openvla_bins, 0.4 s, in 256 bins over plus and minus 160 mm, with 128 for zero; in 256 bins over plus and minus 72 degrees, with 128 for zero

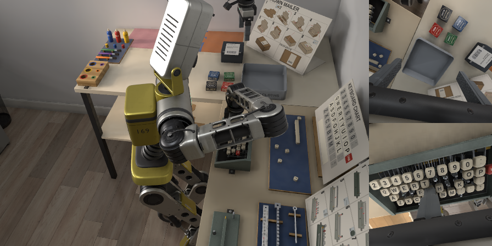R 211 34 1380, 7 72 69, -19 69 -70, 0. L 265 -408 1468, 7 72 69, -7 -68 73, 110. Base. Camera 1051, -7 -72 -69

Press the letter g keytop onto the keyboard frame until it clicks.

128 133 133 128 128 128 0 128 128 128 128 128 128 255 128 128 128
